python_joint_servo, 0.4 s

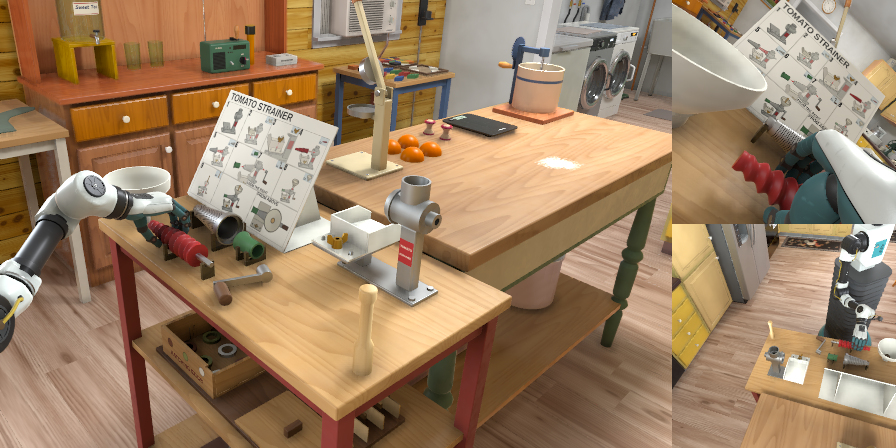R joints 5 9 102 -30 -61 44, 501 -375 36, 29 -25 -93, 74 -56 38, 35, tips 15 19 125, 21 68 126, 4 70 126, -13 73 122, -28 71 110. Torso joints 378. Base. Camera -589 -836 620, 90 8 -43, 11 -99 4
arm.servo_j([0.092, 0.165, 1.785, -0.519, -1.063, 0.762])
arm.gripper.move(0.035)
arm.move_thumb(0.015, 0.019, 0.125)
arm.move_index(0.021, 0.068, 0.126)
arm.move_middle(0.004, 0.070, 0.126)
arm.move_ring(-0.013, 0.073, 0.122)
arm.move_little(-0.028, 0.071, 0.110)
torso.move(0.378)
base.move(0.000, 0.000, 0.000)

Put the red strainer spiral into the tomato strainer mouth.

arm.servo_j([0.090, 0.164, 1.785, -0.520, -1.063, 0.764])
arm.gripper.move(0.016)
arm.move_thumb(0.020, 0.065, 0.105)
arm.move_index(0.020, 0.043, 0.117)
arm.move_middle(0.004, 0.057, 0.121)
arm.move_ring(-0.012, 0.065, 0.120)
arm.move_little(-0.028, 0.068, 0.109)
